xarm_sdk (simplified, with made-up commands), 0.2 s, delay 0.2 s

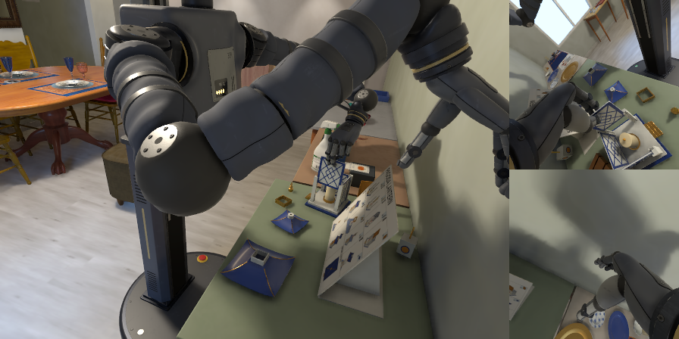R 592 -228 435, 0 0 -100, 100 0 0, 96, tips 15 -12 123, 21 106 124, 4 106 125, -13 107 122, -28 104 102. L 387 250 192, -2 -9 -100, 31 95 -9, 0, tips 15 -39 124, 23 -53 125, 5 -51 125, -10 -43 56, -22 -42 51. Base. Camera 482 -662 607, -33 82 -47, 91 40 6
right.set_servo_cartesian([592.2, -227.9, 435.4, 180.0, 0.0, 90.0])
right.set_gripper_position(850)
right.move_thumb(15.0, -12.0, 123.1)
right.move_index(21.1, 105.6, 124.2)
right.move_middle(4.0, 106.3, 125.3)
right.move_ring(-12.5, 106.7, 121.6)
right.move_little(-28.1, 104.4, 102.2)
left.set_servo_cartesian([387.4, 249.7, 191.5, -175.0, 0.5, 161.9])
left.set_gripper_position(0)
left.move_thumb(15.2, -39.0, 123.6)
left.move_index(23.1, -52.8, 125.0)
left.move_middle(5.4, -50.9, 125.2)
left.move_ring(-10.3, -43.0, 55.6)
left.move_little(-22.0, -41.7, 51.1)
base.move(0.0, 0.0, 0.0)

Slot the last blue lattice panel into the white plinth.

right.set_servo_cartesian([592.6, -227.8, 435.3, 180.0, 0.0, 90.0])
left.set_servo_cartesian([386.7, 249.3, 134.2, -175.0, 0.5, 161.4])
left.move_thumb(15.5, -53.9, 117.6)
left.move_index(22.0, -46.2, 122.6)
left.move_middle(5.6, -42.4, 120.5)
left.move_ring(-10.1, -42.4, 55.7)
left.move_little(-21.4, -41.3, 51.6)
